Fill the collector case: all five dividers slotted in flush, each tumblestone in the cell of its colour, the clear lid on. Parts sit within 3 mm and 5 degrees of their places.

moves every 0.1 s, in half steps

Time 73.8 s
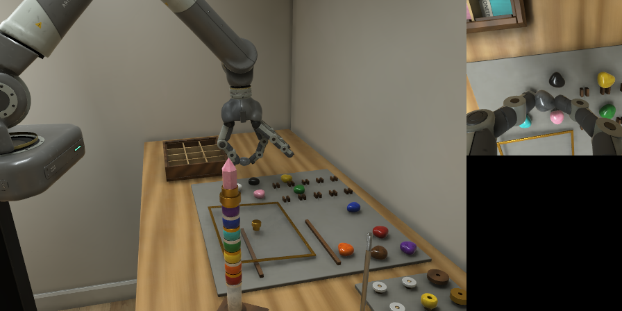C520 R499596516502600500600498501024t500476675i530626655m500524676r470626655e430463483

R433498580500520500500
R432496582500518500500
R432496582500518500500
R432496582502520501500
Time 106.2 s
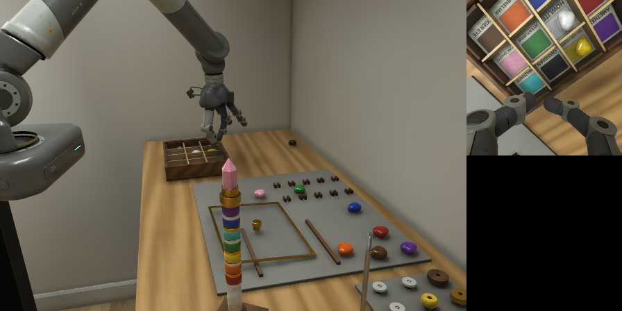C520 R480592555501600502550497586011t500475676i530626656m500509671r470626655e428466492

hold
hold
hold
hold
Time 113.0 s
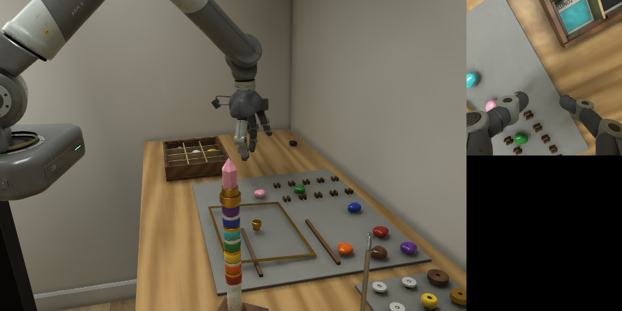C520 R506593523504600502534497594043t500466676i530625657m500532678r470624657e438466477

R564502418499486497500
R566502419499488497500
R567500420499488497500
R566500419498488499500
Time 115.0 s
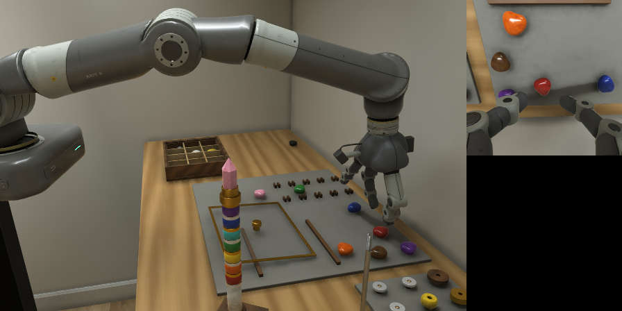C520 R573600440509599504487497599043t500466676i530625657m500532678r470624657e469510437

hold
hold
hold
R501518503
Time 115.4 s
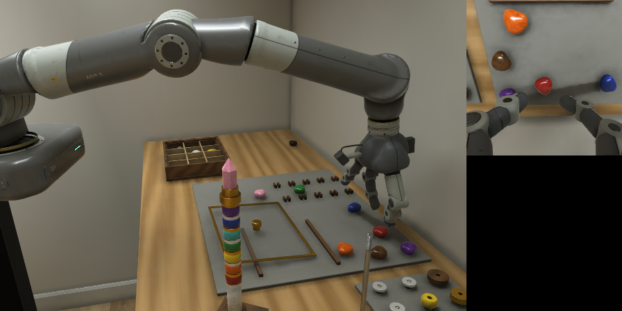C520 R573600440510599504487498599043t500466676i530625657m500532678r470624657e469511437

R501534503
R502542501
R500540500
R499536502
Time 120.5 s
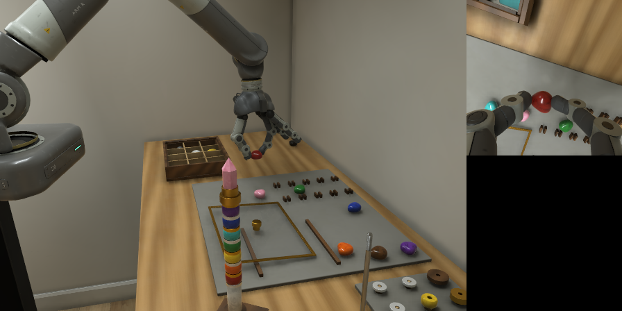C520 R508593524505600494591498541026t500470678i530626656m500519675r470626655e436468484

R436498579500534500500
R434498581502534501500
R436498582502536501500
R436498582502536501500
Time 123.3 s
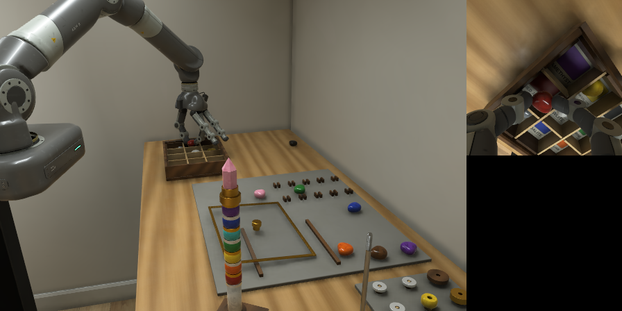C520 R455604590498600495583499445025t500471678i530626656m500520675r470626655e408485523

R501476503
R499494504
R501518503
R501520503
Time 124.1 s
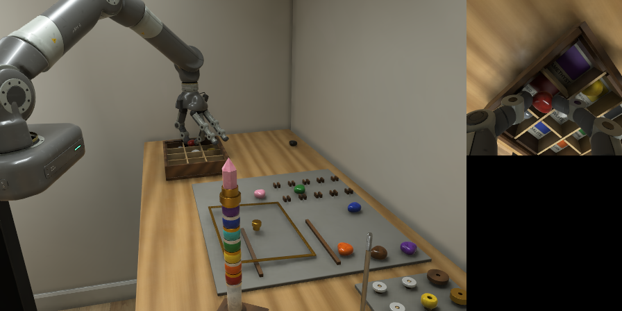C520 R455605591498600495583499444025t500471678i530626656m500520675r470626655e408486524

hold
hold
hold
hold
Rt500508498m500488496
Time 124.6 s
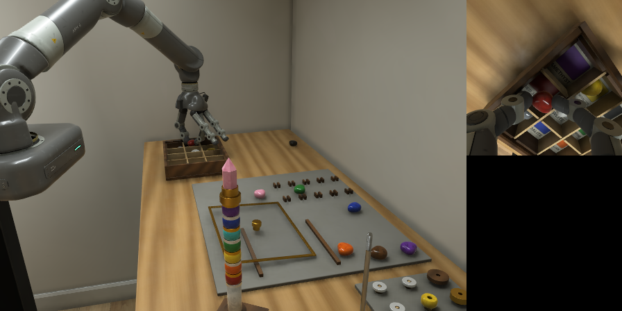C520 R455605591498600495583499444025t500471678i530626656m500520675r470626655e408486524

Rt500503499m500495498
Rt500499500m500501500
Rt500498500m500502500
Rt500498500
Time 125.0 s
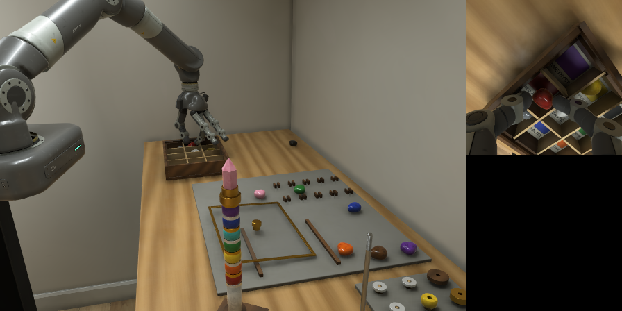C520 R455605591498600495583499444028t500470678i530626656m500522675r470626655e408486524

Rt500498500
Rm500498500
Rt500498500m500498500
Rt500498500
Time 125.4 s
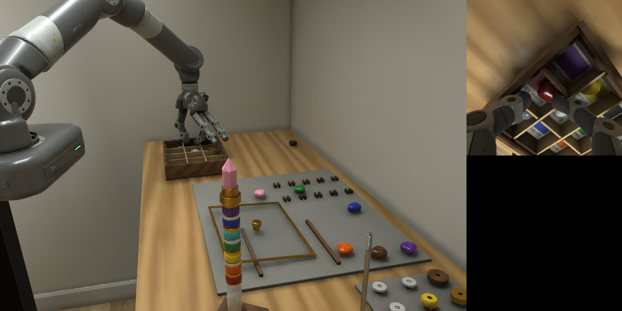C520 R455605591498600495583499444028t500470678i530626656m500520675r470626655e408486524

Rt500497500
hold
hold
hold
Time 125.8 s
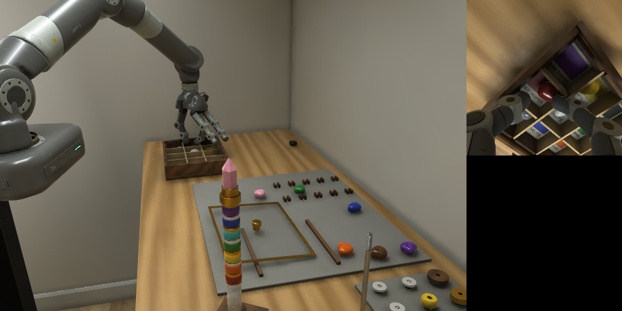C520 R455605591498600495583499444029t500468677i530626656m500520675r470626655e408486524

hold
hold
hold
hold
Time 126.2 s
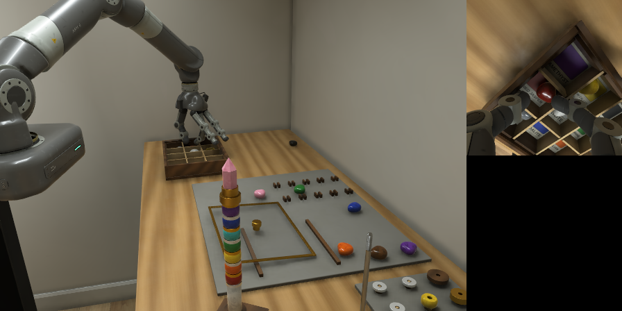C520 R455605591498600495583499444029t500468677i530626656m500520675r470626655e408486524

hold
R503476495500498500500
R512454486500492500500
R533452462500480500500m500502501r500499501
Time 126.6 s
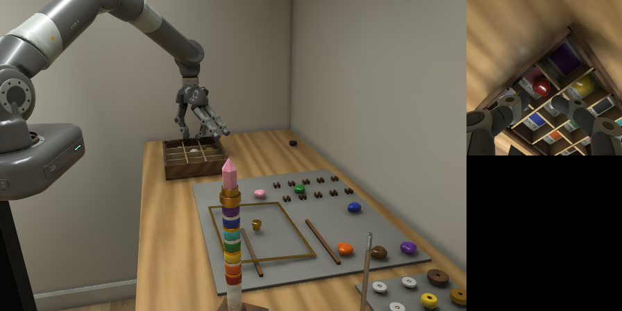C520 R457598589499600495586499448030t500467677i530626656m500520675r470626655e408483522

R554464440500470500500t500502499i500499501m500504502
R565478431500466500500t500503499m500505503
R566490429499464502500m500505502r500499501
R565498431499462502500t500502499e532484468
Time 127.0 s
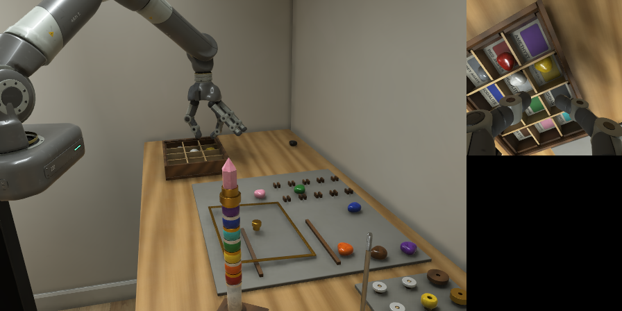C520 R470594575500600495595499470032t500469677i530625656m500525678r470625656e415476513

R565500431498464499500e529486469
R563498429498464499500e535486463
R564498428500464500500e536488462
R566500429500464500500
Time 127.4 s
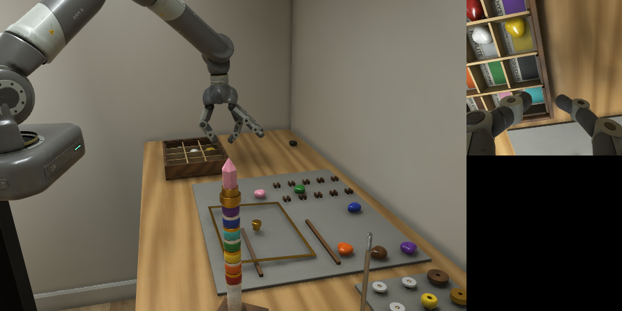C520 R486594558502600495600498502033t500470676i530625657m500526678r470625657e423473505

R566502429500464500500
R565500431500464500500
R563500429500464500500
R564500428500464500500
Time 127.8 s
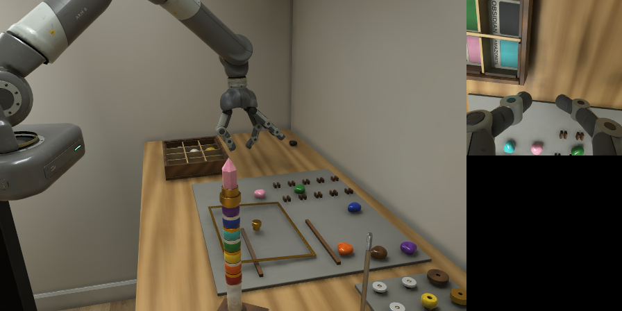C520 R499595544503600496596498527033t500471676i530625657m500526678r470625657e431472496

R565500431500462500500
R566500429501462498500
R565500431501464498500
R563500429500464500500
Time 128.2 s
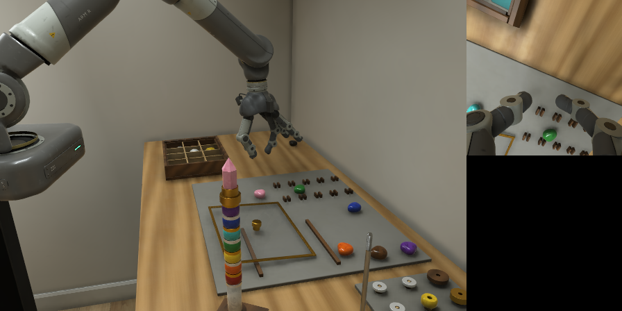C520 R515595526504600497582498557033t500471676i530625657m500526678r470625657e440473486

R564502428498464499500
R566502429500464500500
R566498429500464500500
R565500431501464498500
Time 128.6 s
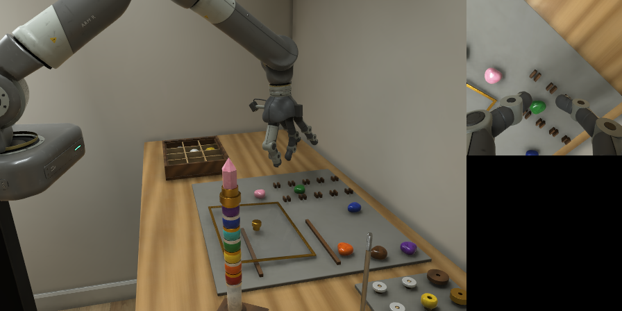C520 R530595510505600498563498578033t500471676i530625657m500526678r470625657e448476476

R565500431501464498500
R565500431500464500500
R566502429500464500500
R565502431501462498500
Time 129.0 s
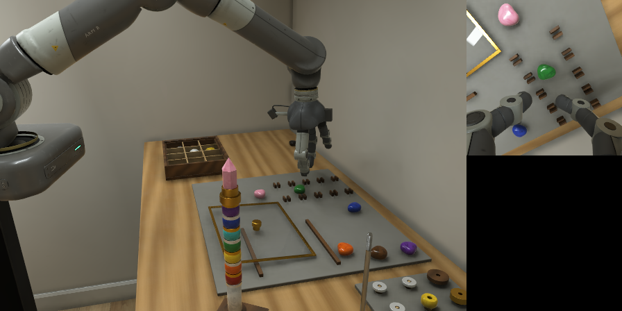C520 R545595494505600500538498592033t500471676i530625657m500526678r470625657e456483465

R564500428501462498500
R563500429500464500500
R565504431500464500500
R564510432501464498500
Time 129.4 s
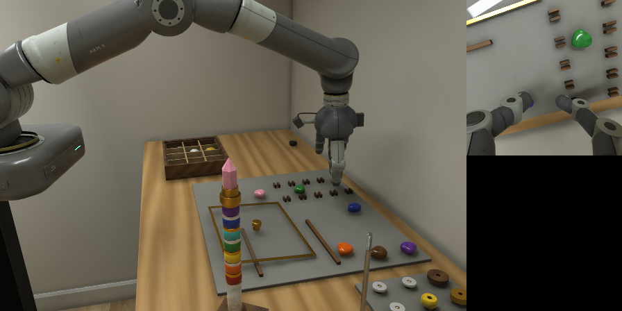C520 R557595481505600502514497599033t500471676i530625657m500526678r470625657e463494456

R560514434499468497500
R543520455499476497500
R525524474500484500500
R511516488
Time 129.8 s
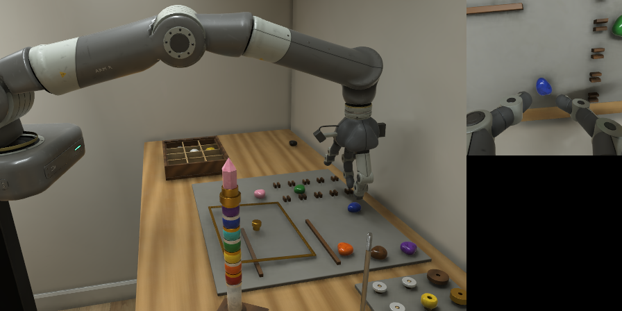C520 R567600470504600503494497600033t500470676i530625657m500526678r470625657e469508452

hold
hold
hold
R505506503499492497500t500496500m500505500
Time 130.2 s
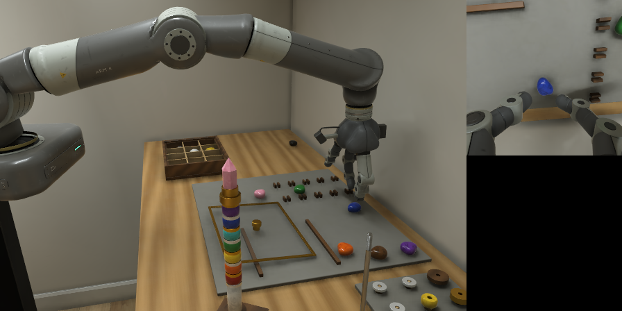C520 R567600470505600503493497600033t500470676i530625657m500527678r470625657e469509452

R507514507499484497500
R505534506501484498500
R505550506501486498500
R503548502499492497500
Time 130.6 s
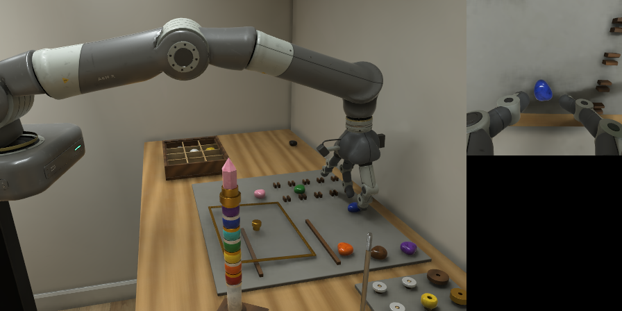C520 R569609471506600504482497598041t500467676i530625657m500531678r470625657e470514452

R501536503
R500518500
hold
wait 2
Rt500501500i500501499m500494502r500501499
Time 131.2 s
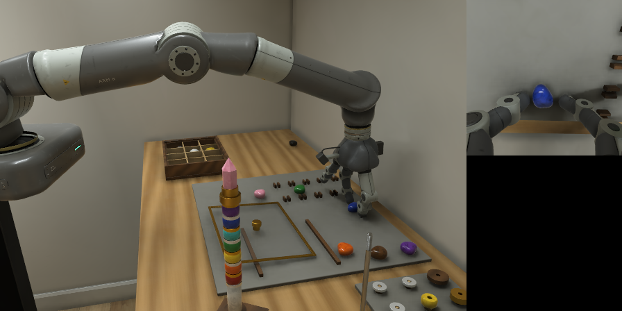C520 R569612471507600503481498598041t500467676i530625657m500531678r470625657e471516452

Rt500506500m500486496
Rt500514499m500486496
Rm500486496r500501499
Rm500487495
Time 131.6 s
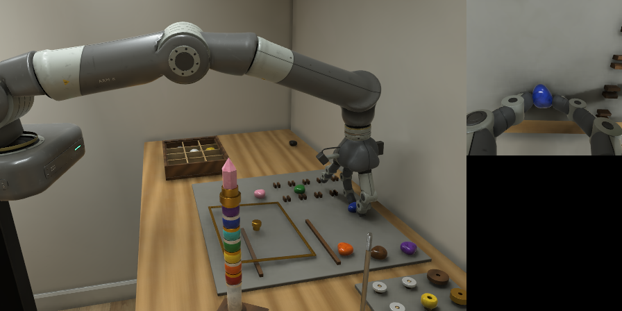C520 R569612471507600503481498598024t500473676i530626656m500521676r470626656e471516452

hold
Rt500507499
Rt500508499
hold
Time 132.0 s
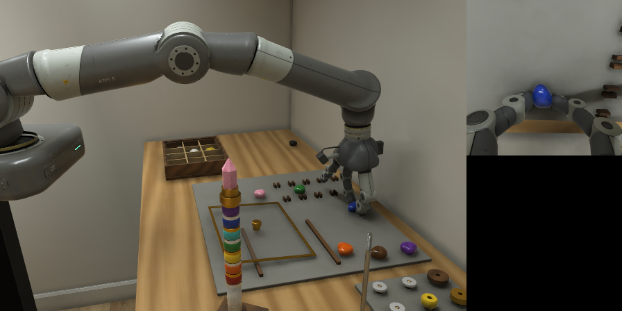C520 R569612471507600503481498598024t500473677i530626656m500520676r470626655e471516452

hold
Rm500488496
hold
R500502500
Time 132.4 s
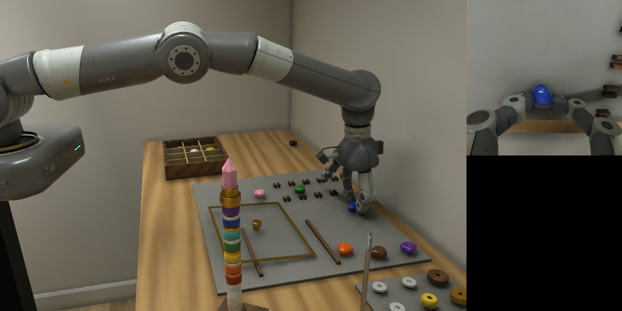C520 R569612471507600503481498598024t500473678i530626656m500520676r470626655e471516452

R500496500
R500488500
R500478500
R500474500
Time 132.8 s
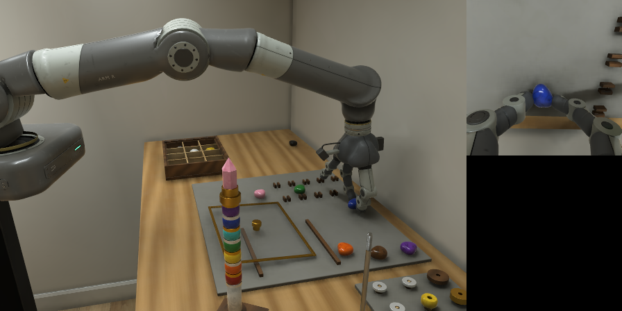C520 R569609471507600504481498598024t500473678i530626656m500520676r470626655e470515452

R500482500
hold
hold
R497476501
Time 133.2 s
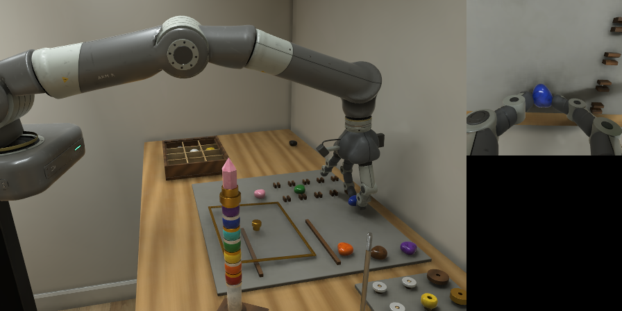C520 R569607471506600504481498598024t500473678i530626656m500520676r470626655e470513452

R491452506502504501500
R471444524500516500500
R446456543500528500500
R429468558500536500500
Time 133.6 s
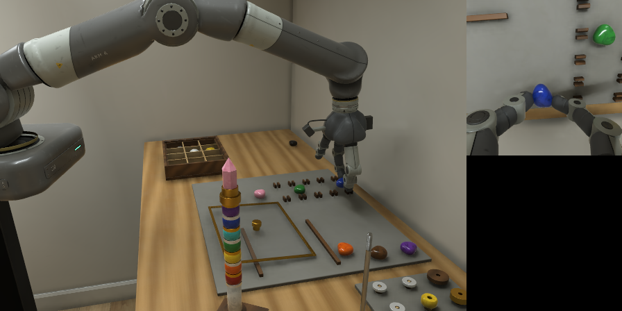C520 R562597476507600503493497600024t500473678i530626656m500520676r470626655e466498453

R418480563499542502500
R416490566499544502500
R414494569500546500500
R415496568502546501500
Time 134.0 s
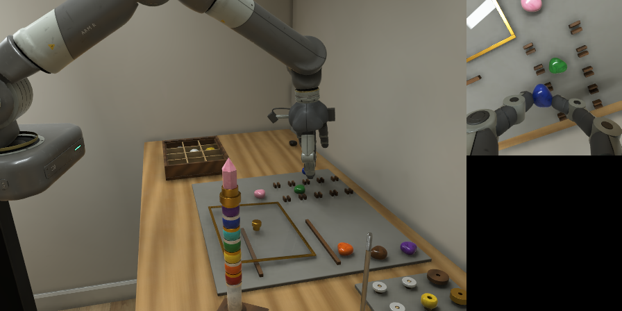C520 R542594493508600500531497595024t500473678i530626656m500520676r470626655e455480461

R414496569501546503500
R416498569499546502500
R415498570499546502500
R414496569502544501500
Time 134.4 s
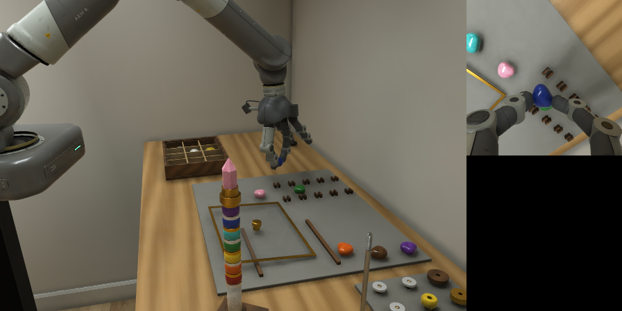C520 R522594509507600498563497578023t500473678i530626656m500520676r470626655e445471472

R415496568500544500500
R415496568499546502500
R414498569499546502500
R415498568500546500500
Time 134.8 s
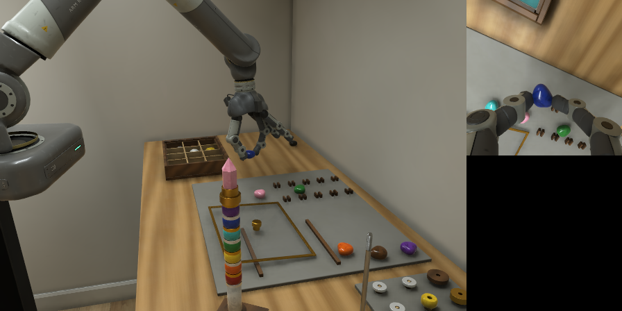C520 R503593524506600495586497551023t500473678i530626656m500520676r470626655e434465483

R416498566500544500500
R416496569501544503500
R415496570501546503500
R415498568500546500500
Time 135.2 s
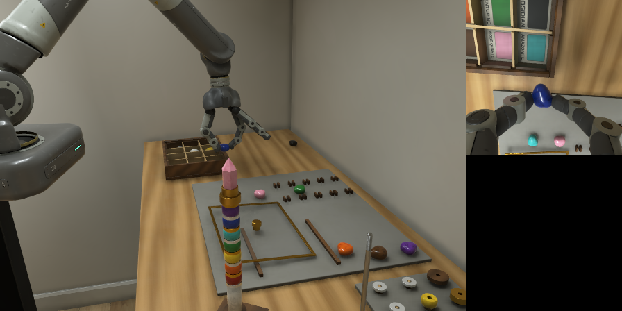C520 R484592539504600494598497518023t500473678i530626656m500520676r470626655e423463493

R415498568500544500500
R417496567499544502500
R416496569499544502500
R415498568500546500500
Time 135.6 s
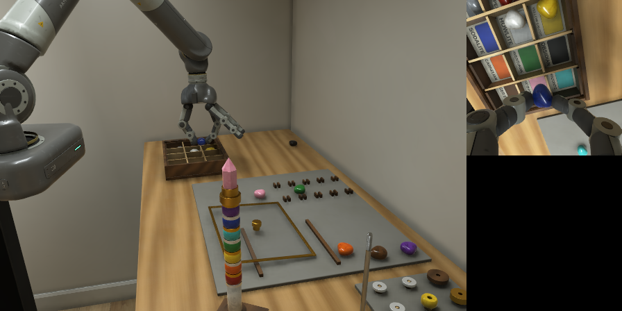C520 R465592555501600492598497483023t500473678i530626656m500520676r470626655e412463501

R415500568500546500500
R417508567500544500500
R417518567502544501500
R435534552500534500500
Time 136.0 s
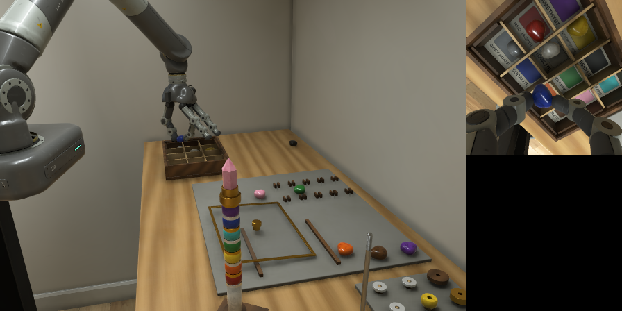C520 R448594568499600492588498453023t500473678i530626656m500520676r470626655e402465510

R460550530500520500500
R483552515502510501500
R495540504
R498522499
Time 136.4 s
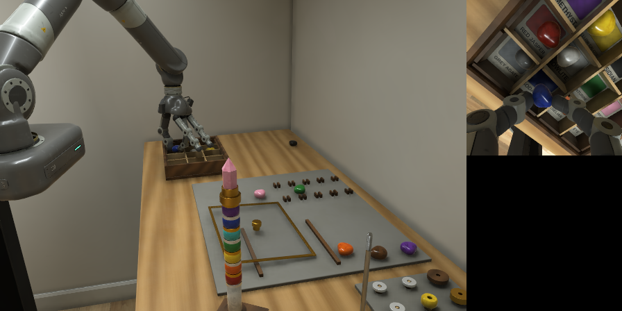C520 R443605572498600492583498445023t500473678i530626656m500520676r470626655e401471516

hold
R501500498501500498500
hold
R500498500
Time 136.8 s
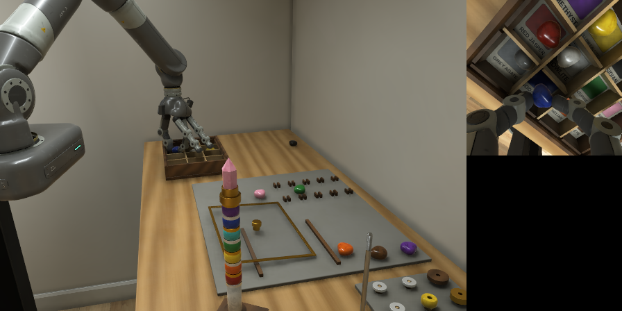C520 R443605572498600493583497444023t500473678i530626656m500520676r470626655e401471516

R500498500
R500488500
R500476500
R498482503
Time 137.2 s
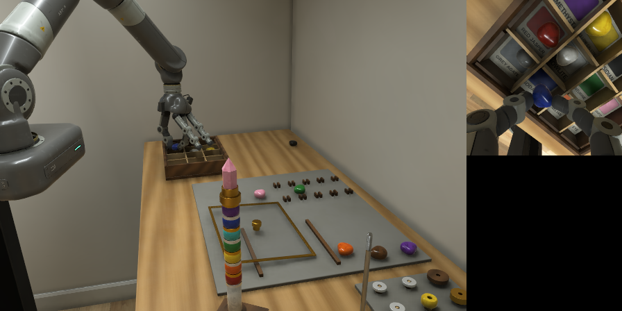C520 R443602573499600493583497445023t500473678i530626656m500520676r470626655e401470515

R495498507
R495512507
R498518503
R498514499
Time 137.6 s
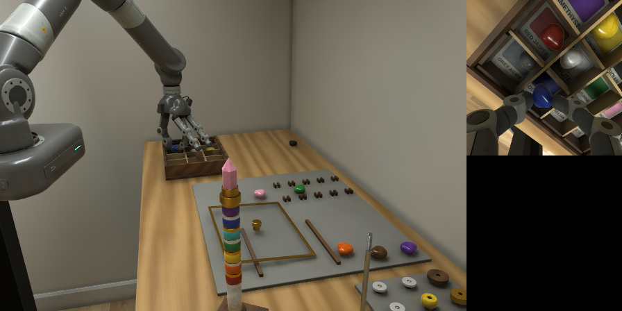C520 R442605574499600493583497445023t500473678i530626656m500520676r470626655e401471516

hold
hold
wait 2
Rt500507498m500489496
Rt500503499m500495498
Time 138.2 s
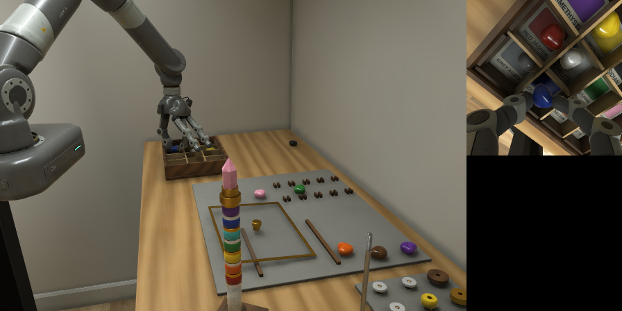C520 R442605574498600493583497445023t500473678i530626656m500520676r470626655e401472516

Rt500499500m500501500
Rt500498500m500502500
R500500500t500497500m500502500
Rt500497500
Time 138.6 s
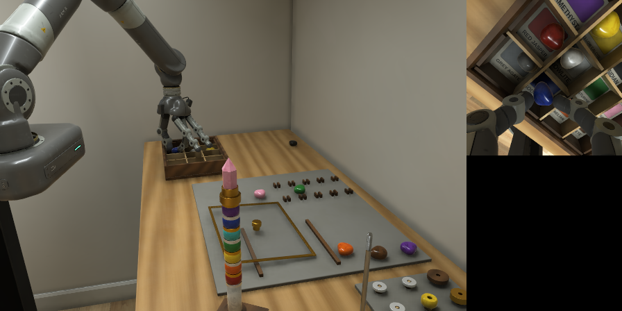C520 R442605574498600493583497445027t500473678i530626656m500522676r470626655e401472516

Rt500497500
Rt500497500m500498500
Rt500497500m500498500
Rt500497500
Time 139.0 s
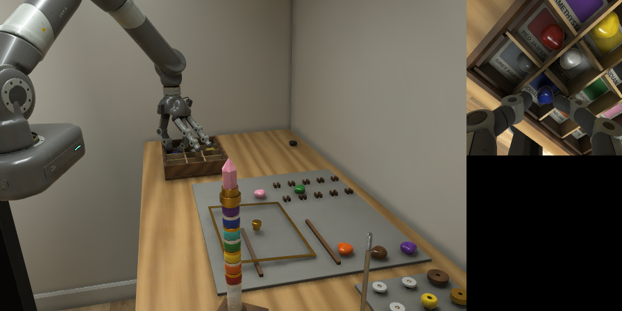C520 R442605574499600493583497445028t500471677i530626656m500522676r470626655e401472516

R500500500
Rt500497501
hold
hold
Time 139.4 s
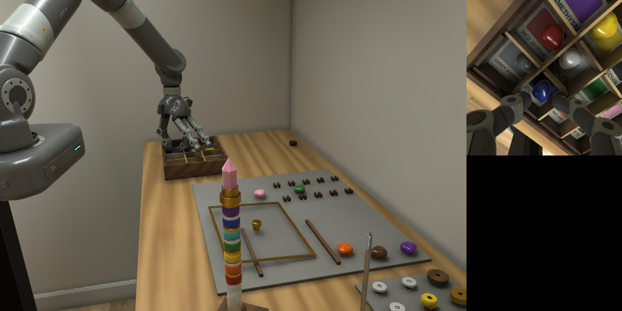C520 R442605574499600493583497445028t500470677i530626656m500521676r470626655e401472516

hold
hold
hold
hold
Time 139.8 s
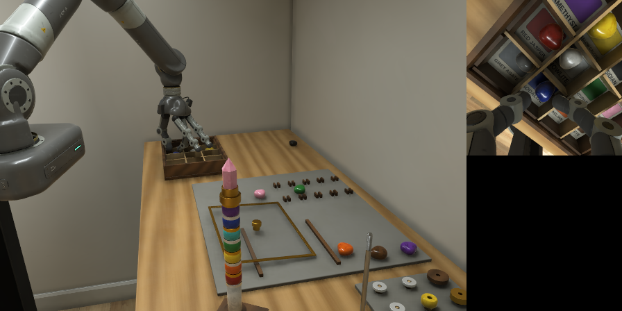C520 R442605574498600493583497445029t500469678i530626656m500521676r470626655e401472516

hold
hold
hold
hold
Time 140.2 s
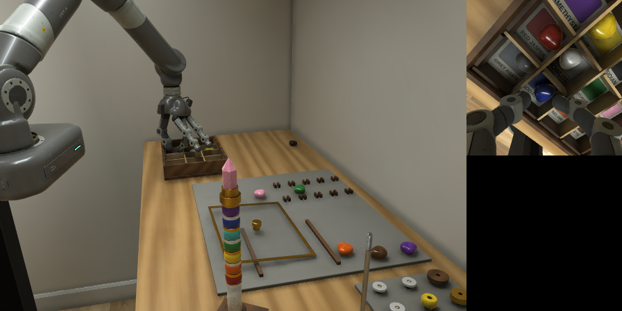C520 R442605574498600493583497445029t500469678i530626656m500521676r470626655e401472516

Rt500499500
hold
R501494498
R505472493
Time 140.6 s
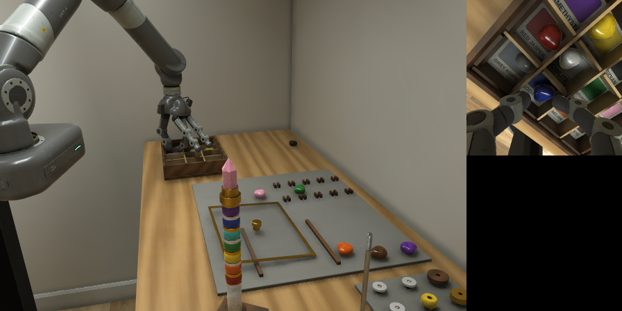C520 R442605574498600493583497445029t500469678i530626656m500521676r470626655e401471516

R515454479500502500500t500499499m500501500
R536456452500506500500t500501499i500499501m500503501r500499501
R554468428500508500500t500503499m500504502
R561480415500508500500t500503499
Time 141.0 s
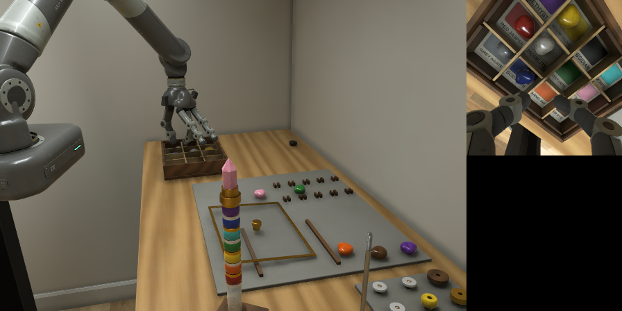C520 R448597566499600493582497442031t500469677i530626656m500523677r470626656e402464509

R562490414500508500500m500502501r500499501
R562496414500508500500t500502499
R565498413501508498500m500501500
R565500413501510498500
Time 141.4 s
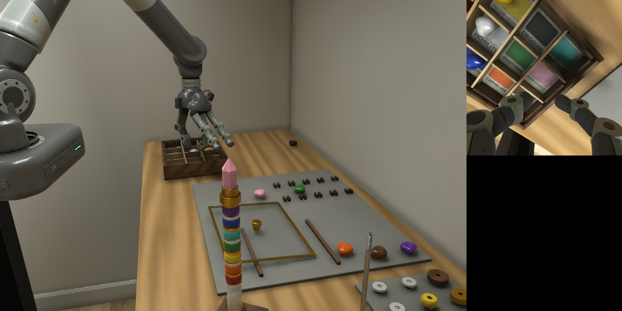C520 R463594544499600494577498437031t500471676i530625657m500525678r470625657e409460500

R562500414500510500500
R562502414500508500500
R563500412500508500500
R563498412499508497500
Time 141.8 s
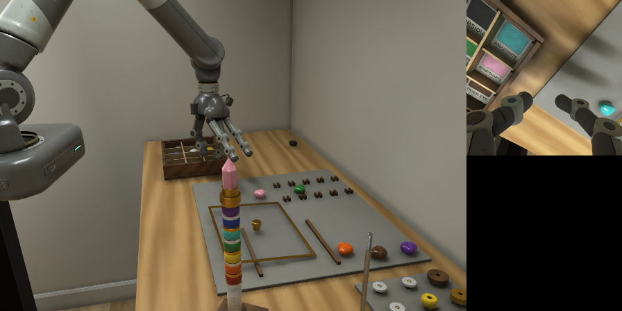C520 R477595525498600495573498431031t500472676i530625657m500526678r470625657e416458493

R562500414499510497500
R562500414500510500500
R565500413500508500500
R565502413501508498500
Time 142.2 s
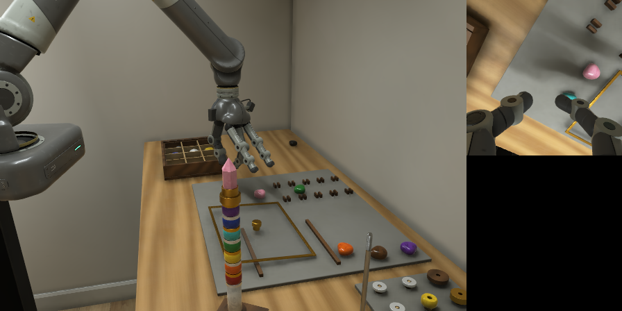C520 R492595505498600495568498426031t500472676i530625657m500526678r470625657e424459486

R563500415501510498500
R562500414499510497500
R563500412499508497500
R563500412501508498500e537518474
